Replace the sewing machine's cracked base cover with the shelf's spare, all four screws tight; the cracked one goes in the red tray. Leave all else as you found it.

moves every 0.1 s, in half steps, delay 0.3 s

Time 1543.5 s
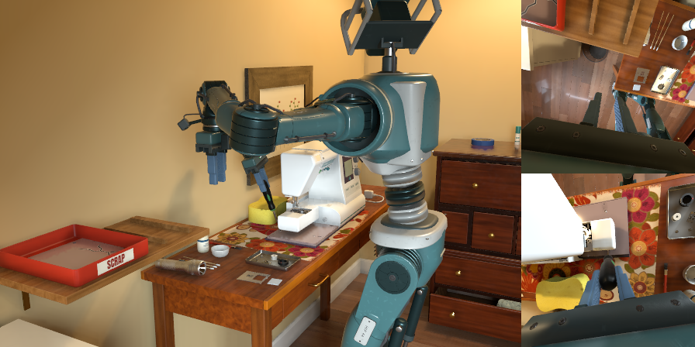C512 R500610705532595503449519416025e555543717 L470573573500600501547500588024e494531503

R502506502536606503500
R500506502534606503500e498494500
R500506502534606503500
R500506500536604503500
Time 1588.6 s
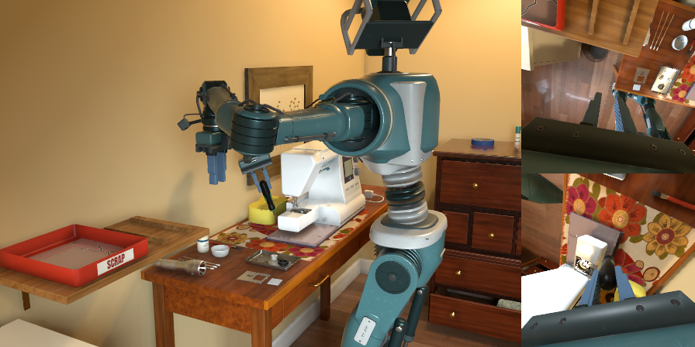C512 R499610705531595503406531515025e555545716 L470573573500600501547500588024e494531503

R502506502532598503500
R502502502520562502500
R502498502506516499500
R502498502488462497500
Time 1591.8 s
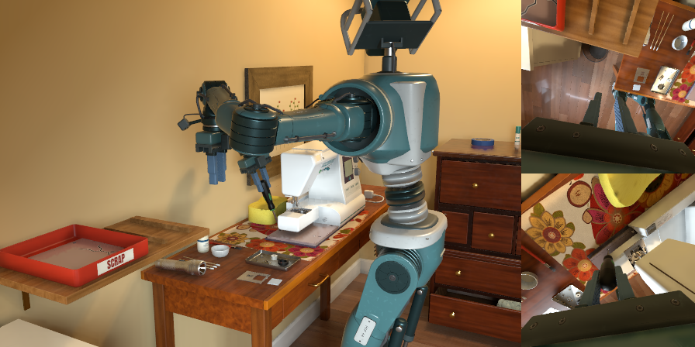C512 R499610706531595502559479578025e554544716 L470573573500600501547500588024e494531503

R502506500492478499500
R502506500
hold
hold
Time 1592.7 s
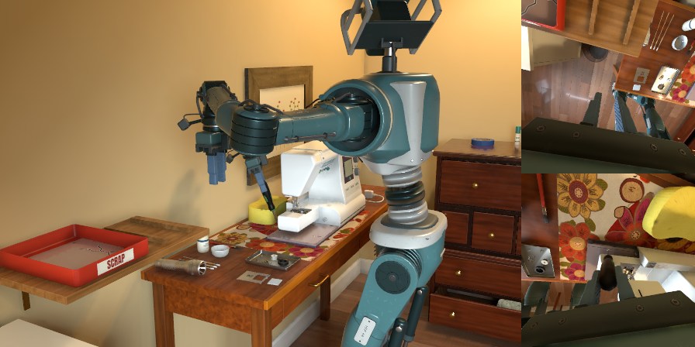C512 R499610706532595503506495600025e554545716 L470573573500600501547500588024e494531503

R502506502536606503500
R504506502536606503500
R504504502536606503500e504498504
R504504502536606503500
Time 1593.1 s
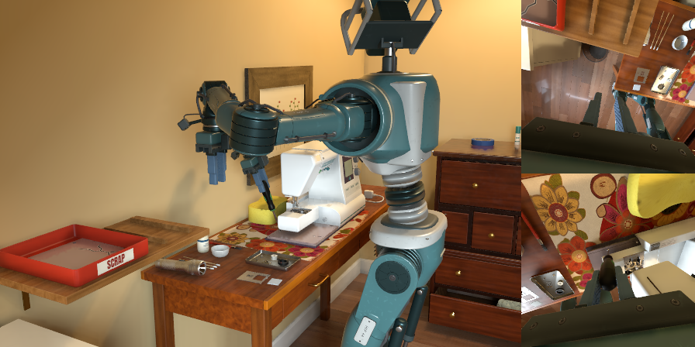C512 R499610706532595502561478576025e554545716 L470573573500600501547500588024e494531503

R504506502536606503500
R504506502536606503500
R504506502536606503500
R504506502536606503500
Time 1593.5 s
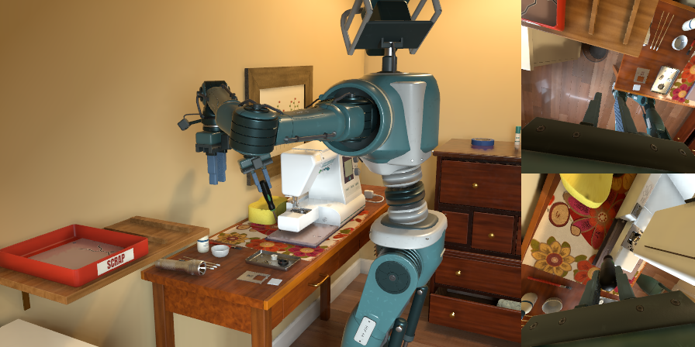C512 R499610706531595502595469503025e555544717 L470573573500600501547500588024e494531503

R504506502536606503500
R502506500536606503500
R502504500534600501500
R502502500526576502500
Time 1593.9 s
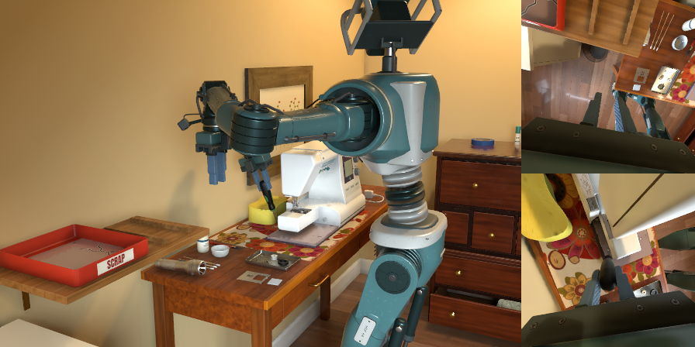C512 R500610706531595502567480428025e555545717 L470573573500600501547500588024e494531503

R502498502518552500500
R502496502514540501500
R500492500512534501500
R500492500508520499500
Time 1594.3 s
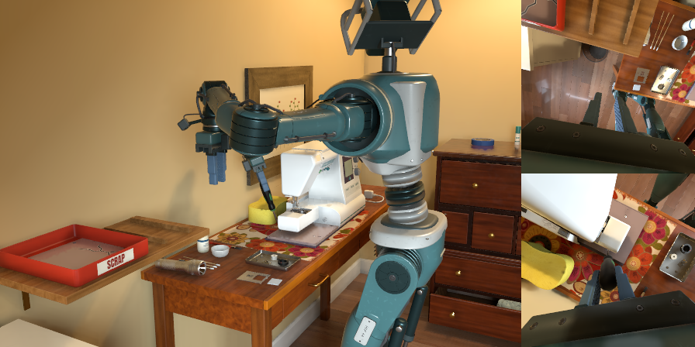C512 R500610706531595502510499400025e555545717 L470573573500600501547500588024e494531503

R498496498
hold
hold
R494488503488464499500
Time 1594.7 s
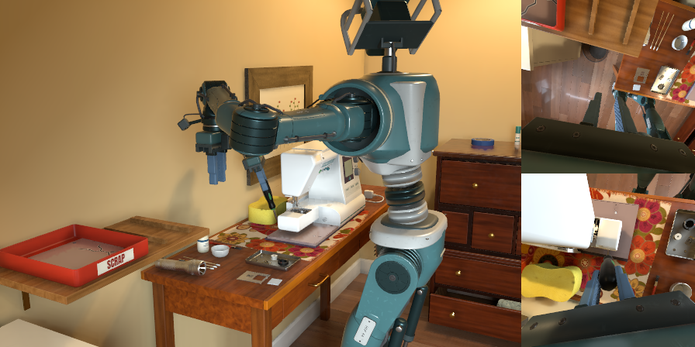C512 R500609706531595502490506401025e555545717 L470573573500600501547500588024e494531503

R488478503476428496500
R476480504475422490500
R468486507478428484500
R465490509480432482500
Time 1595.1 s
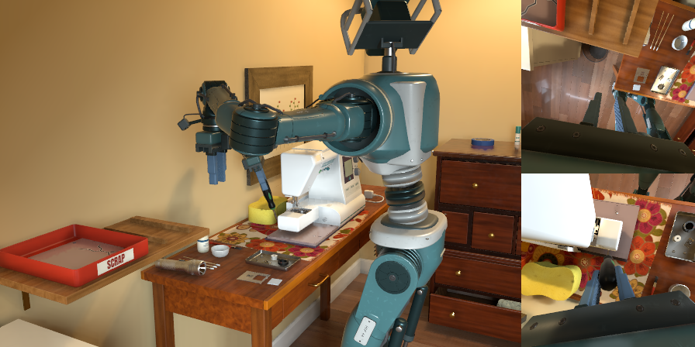C512 R499607706532595503508500400025e554543716 L470573573500600501547500588024e494531503

R469492511480436482500
R479496514476436484500
R489498517471434487500
R502500524465426489500
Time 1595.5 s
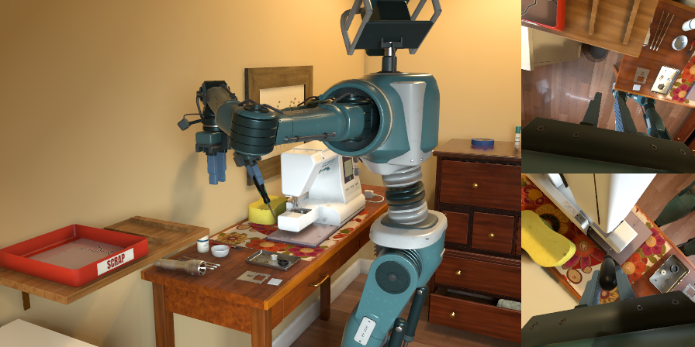C512 R492604708541591506556480420025e543542704 L470573573500600500547500588024e494531503

R512502527461420491500
R517504531459418492500
R519504530457418492500
R521504530457418492500
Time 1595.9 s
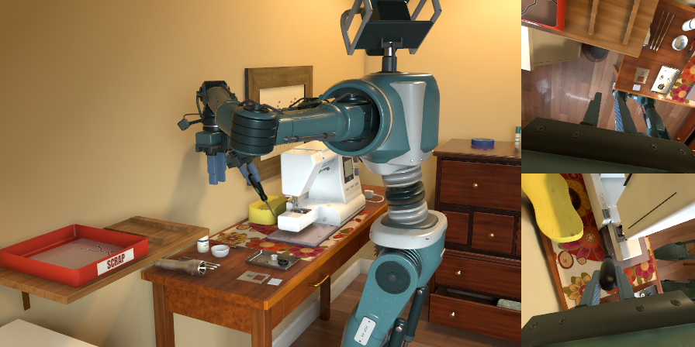C512 R491604711545589508582462458025e539543699 L470573573500600501547500588024e494531503

R521504530457418492500
R521504528457418492500
R521504528457418492500
R518504526461424491500
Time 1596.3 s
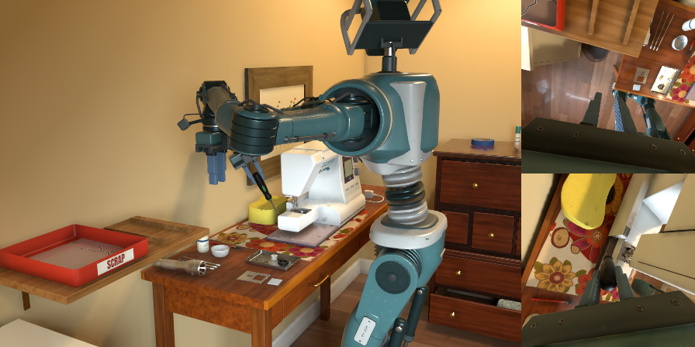C512 R495605719545589509582455534025e544542706 L470573573500600501547500588024e494531503

R516504523467436493500
R511502515478456496500
R507502509488476497500
R502500502494488499500
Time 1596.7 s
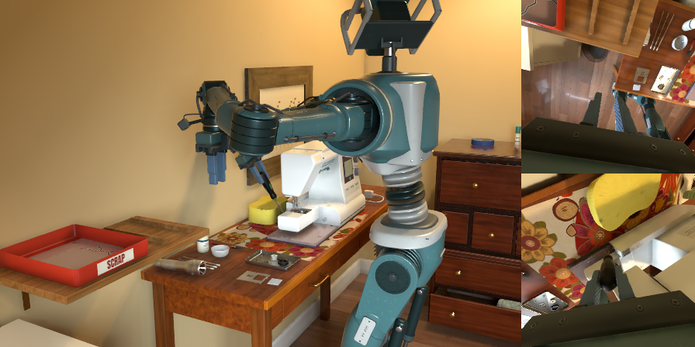C512 R499606725545589509544469584025e548542710 L470573573500600501547500588024e494531503

hold
R500498500
hold
hold
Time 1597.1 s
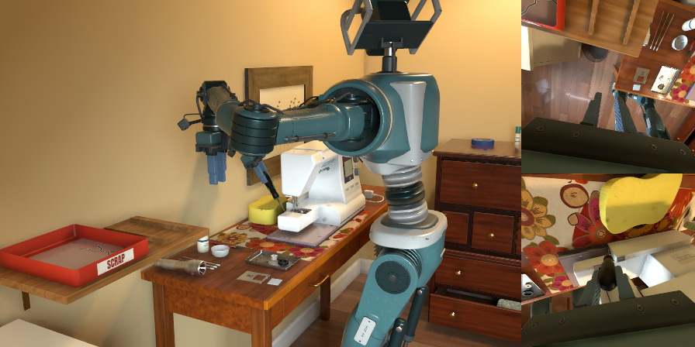C512 R501606726545589509528476593025e549542711 L470573573500600501547500588024e494531503

R500500500
R502504500
R510518501
R516532503
R516532505
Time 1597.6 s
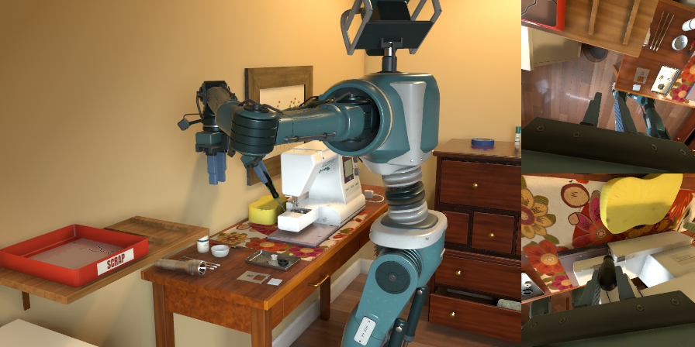C512 R501606726545589509528476593025e549542711 L470573573500600501547500588024e494531503

R510522503
R506510501
hold
hold
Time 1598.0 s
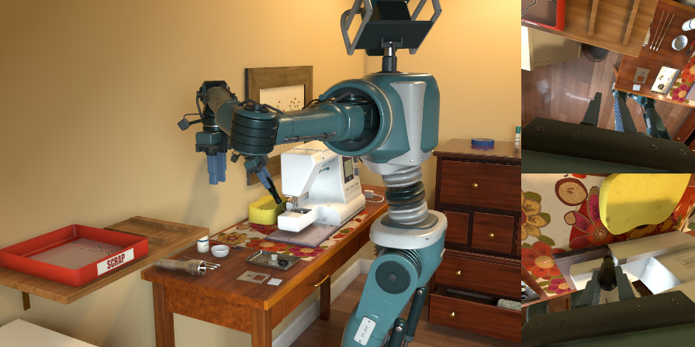C512 R504612727545589509528476593025e551545713 L470573573500600501547500588024e494531503

R498494500
R496486500
R504486502
R514494501
R512498499
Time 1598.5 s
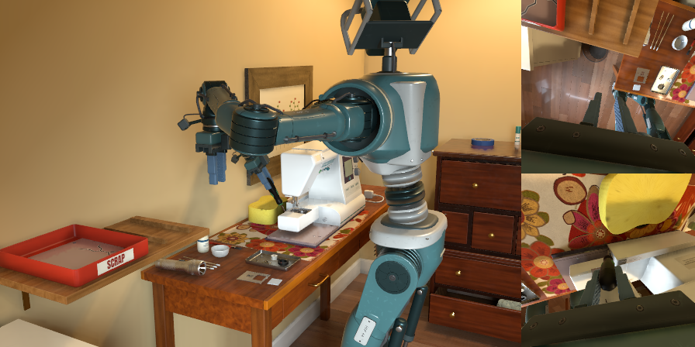C512 R504612727545589509528476593025e551544713 L470573573500600501547500588024e494531503

hold
hold
hold
hold
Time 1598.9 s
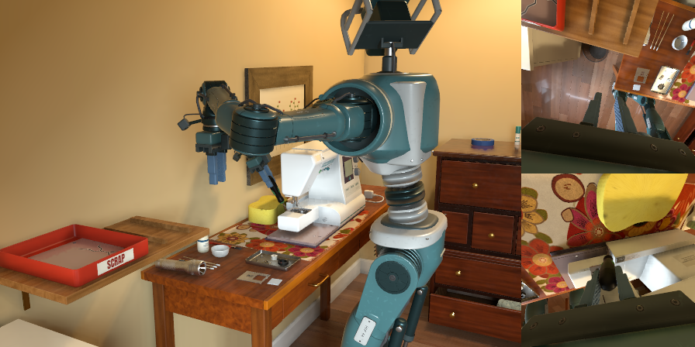C512 R506610727545589509528476593025e553544715 L470573573500600501547500588024e494531503

hold
R500504500
R502506500
R502506500
hold
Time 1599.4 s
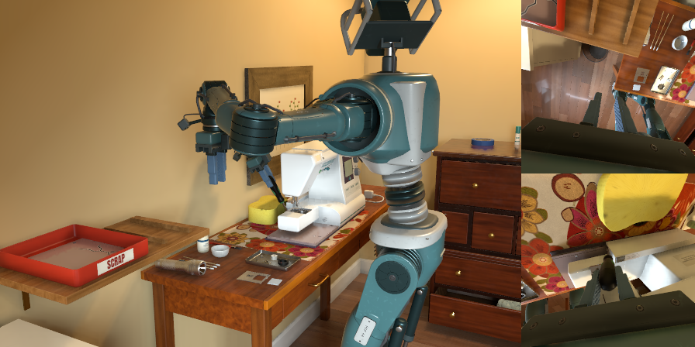C512 R506611727545589509528476593025e553544715 L470573573500600501547500588024e494531503

hold
R504502504498498502500
R509500505497498506500
R511498507495498507500
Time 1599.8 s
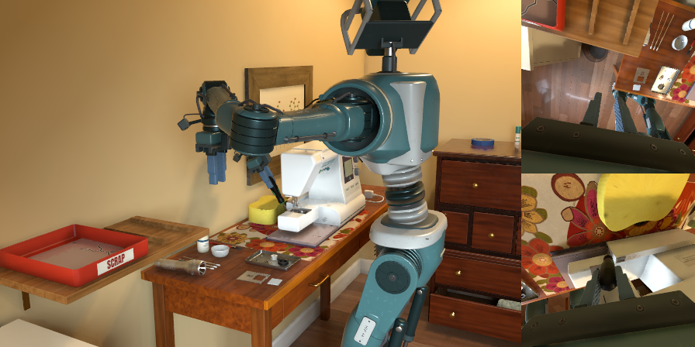C512 R506611727545589509528476593025e553544715 L470573573500600501547500588024e494531503

R509500507495498507500
R509500507495498507500
R511500507495496507500
R511500507495496507500
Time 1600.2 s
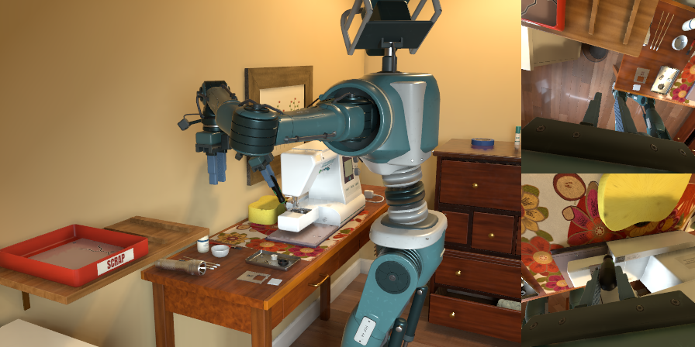C512 R507610728541591506528481594025e557543719 L470573573500600501547500588024e494531503

R511500509495498507500
R509500509495498507500
R509500507495498507500
R511500507495498507500
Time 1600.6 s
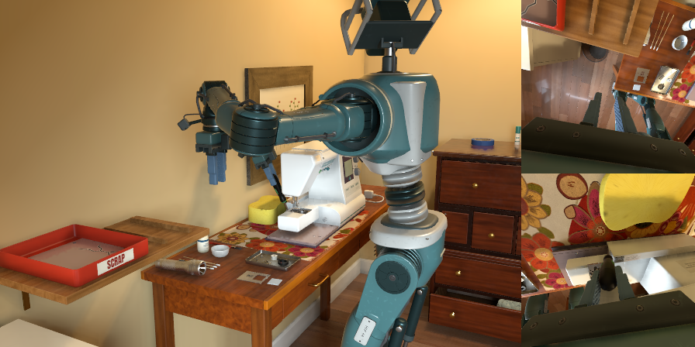C512 R509609729537593503527486595025e562543722 L470573573500600501547499588024e494531503

R509500507497498506500
R507502505498498504500
hold
hold
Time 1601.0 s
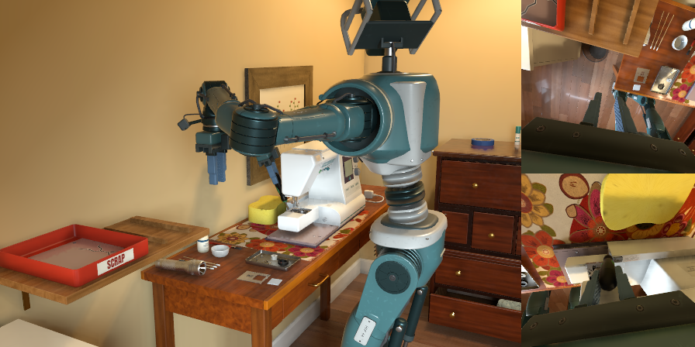C512 R511609730532595500526492596025e566542725 L470573573500600501547500588024e494531503

hold
R502504502500500500500
R502504500502508500500
R502504500516544501500
R502504502528582499500
R502504502534600499500
